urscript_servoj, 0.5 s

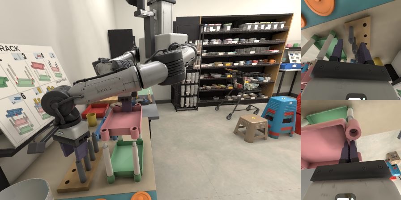R joints 80 -15 -85 73 79 -95 126, 433 215 1047, 0 0 -100, -63 -78 1, 3. L joints 86 32 -99 59 93 -78 56, 671 286 992, 0 0 -100, 47 -88 0, 42. Torso joints 402. Base. Camera 711 714 1280, -60 -73 -33, -76 65 -4
servoj([1.3946, -0.2596, -1.4838, 1.2819, 1.3742, -1.6530, 2.2033]) # right
rq_move(248) # right
servoj([1.4925, 0.5527, -1.7281, 1.0307, 1.6156, -1.3663, 0.9695]) # left
rq_move(141) # left
set_torso([0.402])
set_base([0.000, 0.000, 0.0000])

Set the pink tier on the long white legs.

servoj([1.3885, -0.2672, -1.4909, 1.2549, 1.3591, -1.6368, 2.1839]) # right
rq_move(255) # right
set_base([0.000, 0.000, -0.0002])
